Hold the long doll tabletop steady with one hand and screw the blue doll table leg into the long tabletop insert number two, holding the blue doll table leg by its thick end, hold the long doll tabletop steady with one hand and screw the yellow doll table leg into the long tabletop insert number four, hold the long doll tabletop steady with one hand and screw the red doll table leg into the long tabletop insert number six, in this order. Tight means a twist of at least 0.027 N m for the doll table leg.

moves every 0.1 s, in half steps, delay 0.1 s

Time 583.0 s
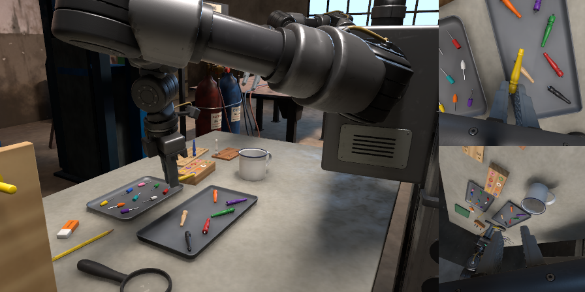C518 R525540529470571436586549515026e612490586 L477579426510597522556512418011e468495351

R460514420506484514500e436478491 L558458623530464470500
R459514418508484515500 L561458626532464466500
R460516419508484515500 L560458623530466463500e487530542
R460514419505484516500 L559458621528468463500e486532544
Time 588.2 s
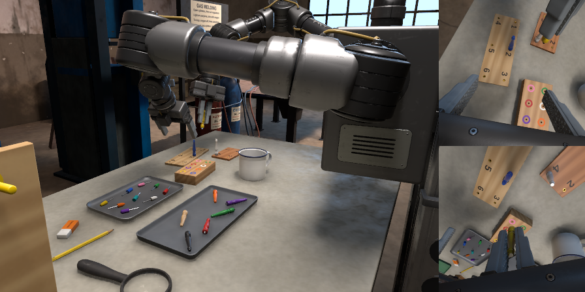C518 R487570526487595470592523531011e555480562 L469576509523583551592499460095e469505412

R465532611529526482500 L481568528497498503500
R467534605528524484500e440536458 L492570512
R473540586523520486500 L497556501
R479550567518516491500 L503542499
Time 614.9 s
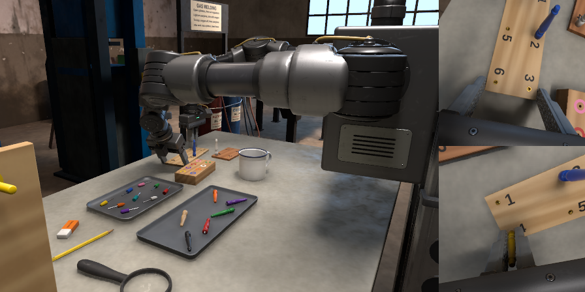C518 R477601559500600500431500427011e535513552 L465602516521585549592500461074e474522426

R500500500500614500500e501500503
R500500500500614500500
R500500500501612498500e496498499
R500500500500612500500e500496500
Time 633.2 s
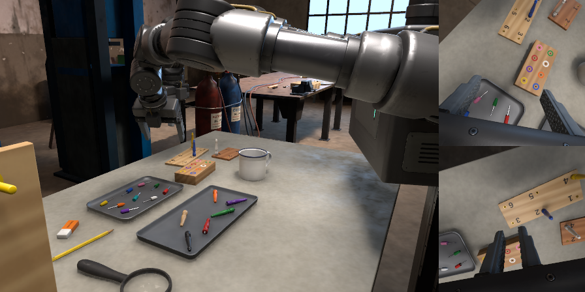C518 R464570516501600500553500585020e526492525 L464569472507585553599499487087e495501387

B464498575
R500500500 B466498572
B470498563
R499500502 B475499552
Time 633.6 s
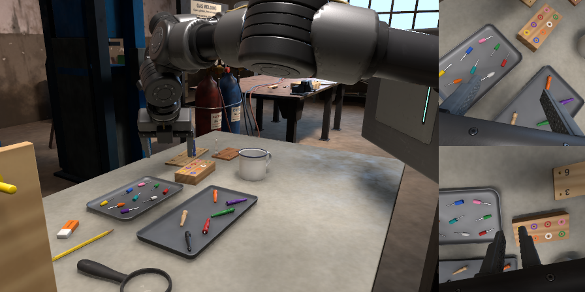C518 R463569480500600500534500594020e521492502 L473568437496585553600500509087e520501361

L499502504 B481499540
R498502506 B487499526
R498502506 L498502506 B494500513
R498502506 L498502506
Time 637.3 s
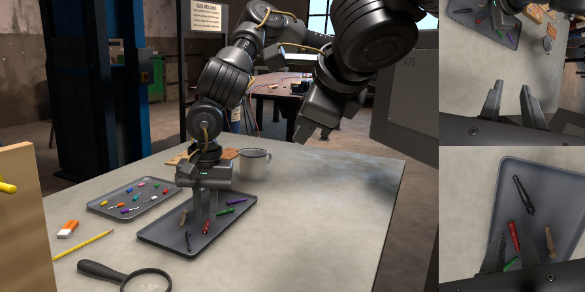C518 R494596408500600500401500511020e524499455 L534538380489571570542440568026e576503281

R497526491e495534494
R499522497
R500512500
R502506501
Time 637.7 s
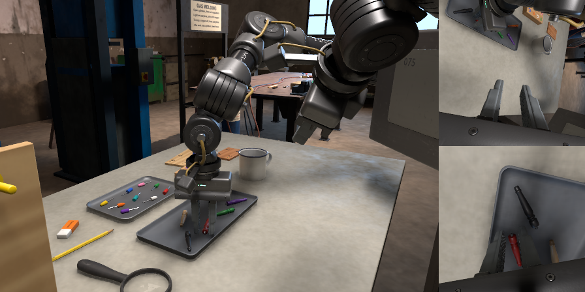C518 R493601406500600500401500511020e523504454 L534538380489571570542440568026e576503281

hold
hold
hold
R500500500500500500489
hold
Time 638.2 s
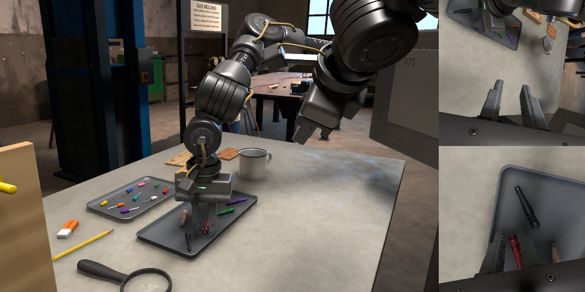C518 R493602406500600500401500511020e523504454 L534538380489571570542440568026e576504281

hold
hold
L500500500
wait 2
R500486500
R500472500
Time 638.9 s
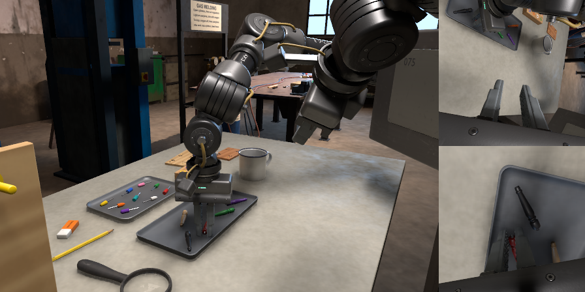C518 R493601406500600500401500511011e523504454 L534539380489571570542440568026e576504281

R502452501498496499500
R506440502496488499500
R510434501494472500500
R516440501489456501500
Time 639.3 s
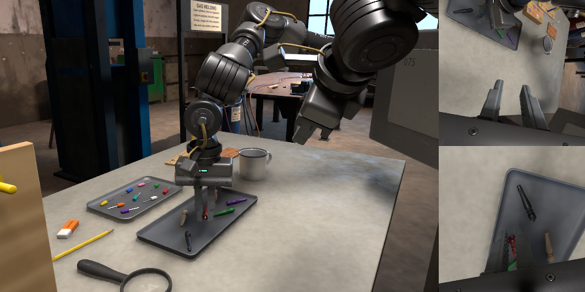C518 R494591406500600498400500505011e524498456 L534539380489571570542440568026e577504281

R525454499485436502500
R529468501480422504500e502456555
R531476501479414506500
R531478501478414510500
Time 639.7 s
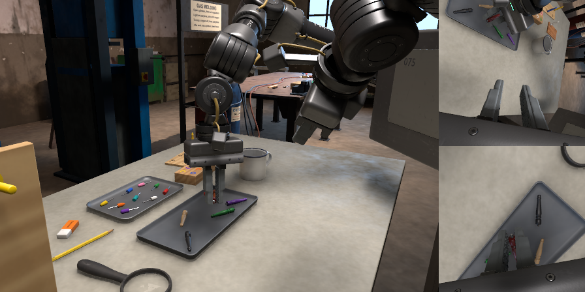C518 R499582406501599487409496459011e524488465 L534539380489571570542440568026e577504281

R534478500475412513500
R534480500474414515500
R534478500475414519500e505476550
R534478500476414524500e509476547
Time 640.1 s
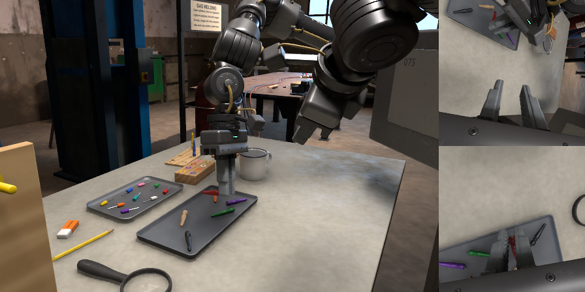C518 R507578406505595471458475413011e524481479 L534538380489571570542440568026e577504281

R534478500475416528500e508480549 L501502503
R534480500474418530500e501498557 L500504506
R533478502473420533500e499508558 L498508514
R533478502472420535500 L496512520499502502500
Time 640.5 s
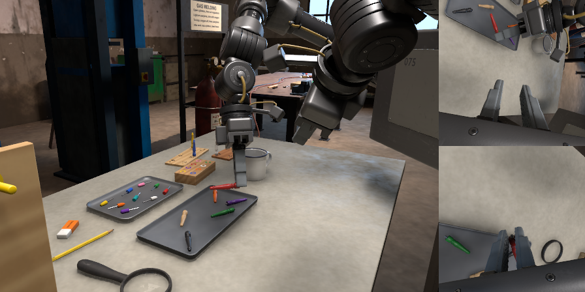C518 R514573406506590456520456412011e525479490 L534539381489571570542440568026e575504281

R533478502473422540500 L497516524
R533478502472424542500 L496516526501502503500
R534476500471424545500 L497518529501502503500e481504515
R532476499471428547500 L497518529499502502500
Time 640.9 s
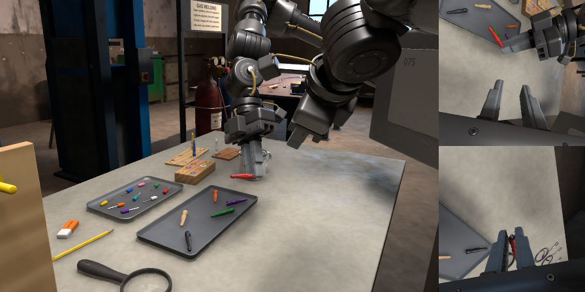C518 R521568406509582443573456448011e526480500 L533543386489570570544440567026e571505284

R533478502471430552500e503522551 L495518528499502502500
R533478502471432554500 L495518528499502502500
R529480501474440550500 L496518526499502502500
R525482499477450545500 L497514522
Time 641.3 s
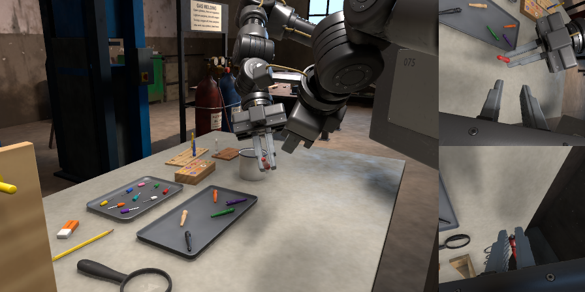C518 R526564407510573433597479492011e527483508 L532546391489571570546441567026e568506287

R519486500484464533500 L500510515499502502500
R513490500489476522500 L500506508
R506496500493488510500
L499502502
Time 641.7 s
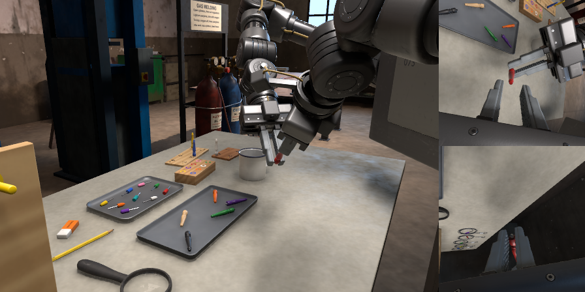C518 R530562407511568427599501516011e527485513 L532548394489571570547442566026e565507290

R500500500
hold
hold
B500500497
B500500490
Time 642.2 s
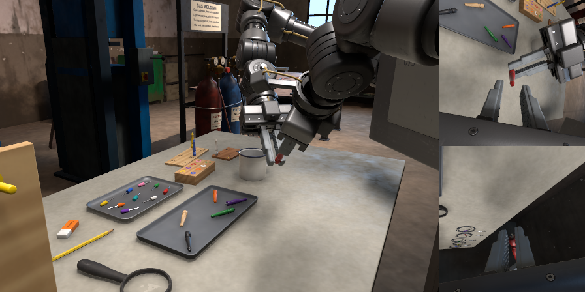C518 R530562407512567427599501516011e527485513 L532548394489571570547442566026e565507290

B500500478
R501500504 B500500466
B500500455
L501498504 B500500445
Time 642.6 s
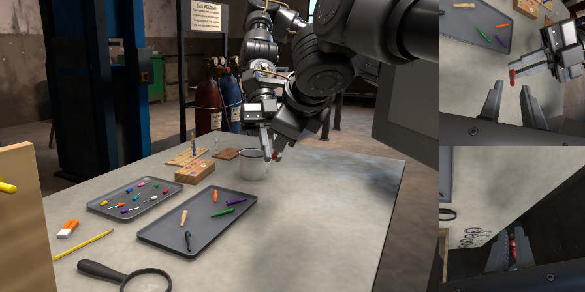C518 R529562414506567426600501509011e532485519 L530548402494571570552442563026e558507294

B500500437
B500500430
L499500502 B500500425
B500500421
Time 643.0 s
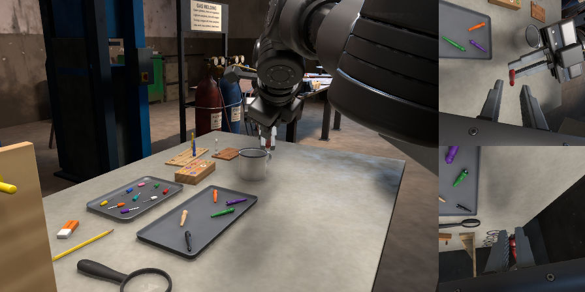C518 R529562436492567426600501490011e551485537 L528548423508571570563442552026e536507311

B500500419
R501500503 L502500501 B500500419
B500500420
B500500423
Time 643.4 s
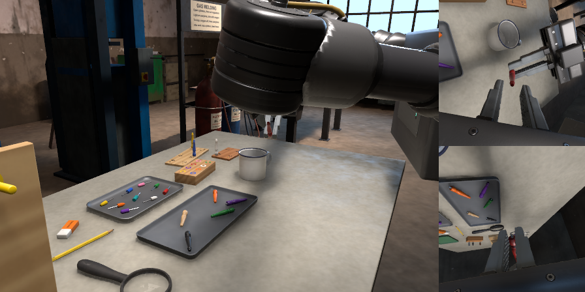C518 R535562461475567430594501467011e580485554 L531548449524571566573442536026e512507338

B500500428
B500500434
R499498497 B500500443
B500500452
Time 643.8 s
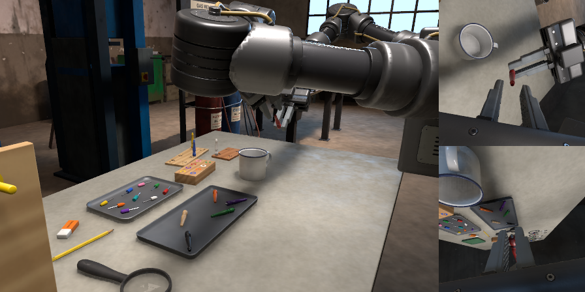C518 R545562481462567437586501449011e608486564 L538548470537571560579442521026e497507366

B500500463
L499500497 B500500474
R499500497 B500500486
L497500495 B504500496
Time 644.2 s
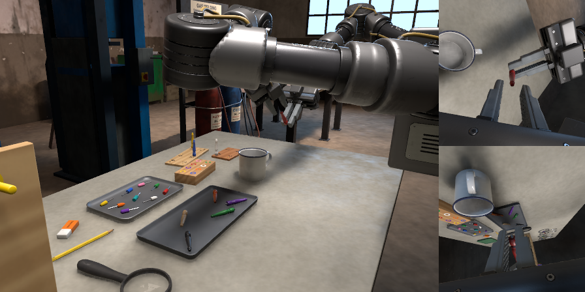C518 R551562490456567441580501441011e625485566 L543548480542571556580442513026e492507383

B515500504
B530500510
R492504504501500498500 B544501513
B554501515
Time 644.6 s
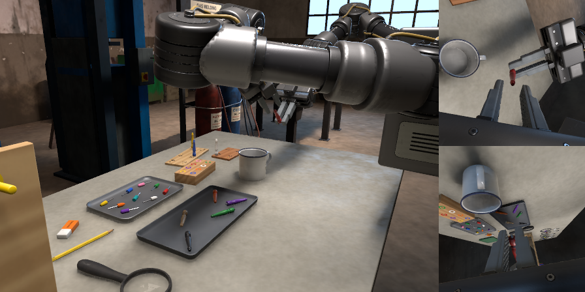C518 R541562494457568440582501442011e614485572 L534548484541571557580442514026e483507386

B559501516
B558501515
B550501514
B540500511
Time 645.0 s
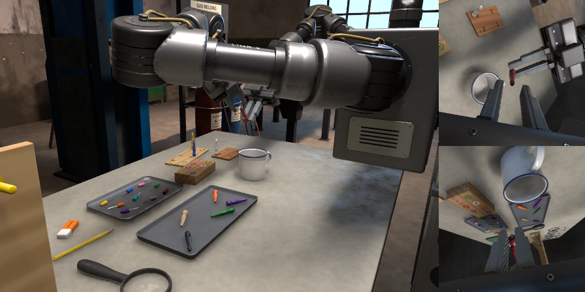C518 R520562503460568439584500446011e594485582 L513548492539571559579442518026e470507392

B524500506
L507496498
hold
R508496496
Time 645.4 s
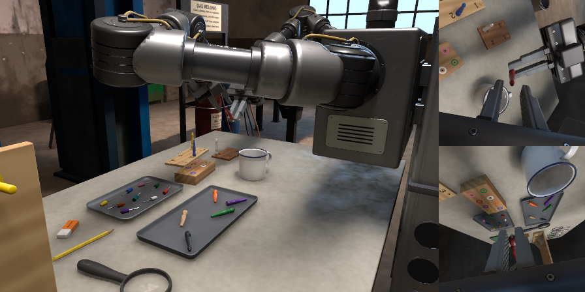C518 R513562506461568438585500447011e581485588 L506548496538571559579442519026e462507395

hold
hold
hold
hold
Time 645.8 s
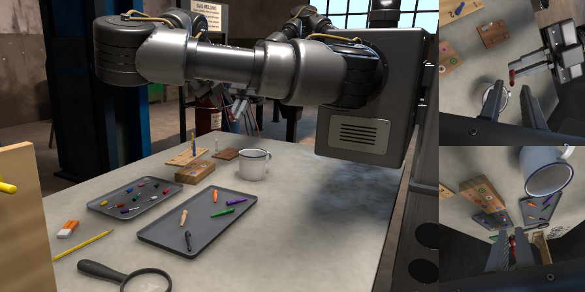C518 R513562506461568438585501447011e581485587 L506548495538571559579442519026e462507395

hold
L505504504500500500496
L507514511
L512526521
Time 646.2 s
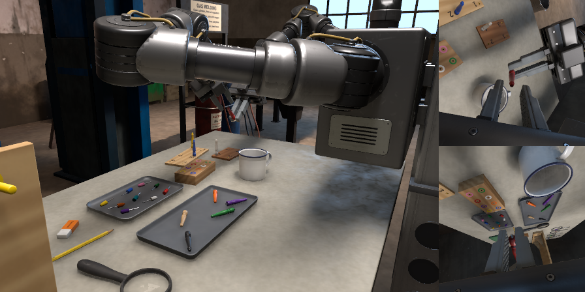C518 R513562506461568438585501447011e581485587 L507549496538571559579442519026e462507395

L518532529502500501495
L522534530
L518534529
L516528524
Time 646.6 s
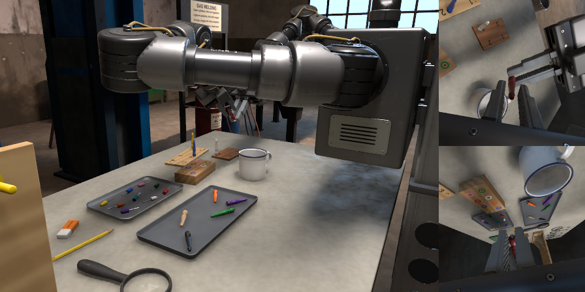C518 R513562506461568438585501447011e581485587 L510555501538571560579442518019e461511401

L511520518
L507512511
L505506506
hold
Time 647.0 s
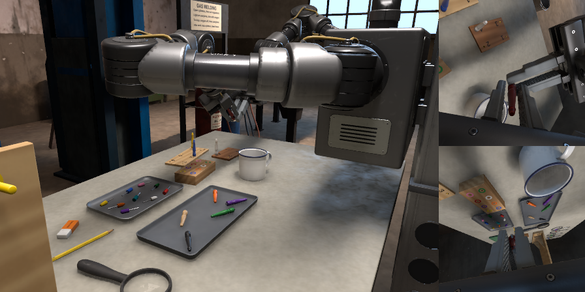C518 R513562506461568438585501447011e581485587 L512559505538571560579442518019e461515406

L500500500500500500490
hold
hold
hold
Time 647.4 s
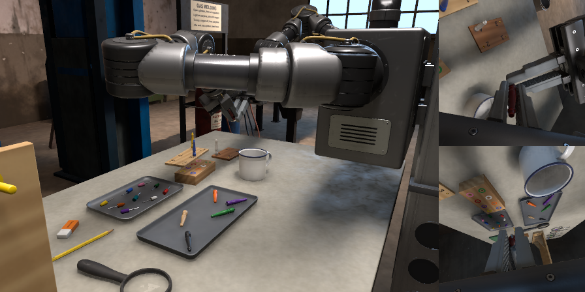C518 R513562506461568438585501447011e581485587 L512559505538571560579442518011e461515407

L501500498500500500497
hold
hold
R500500500500500500515
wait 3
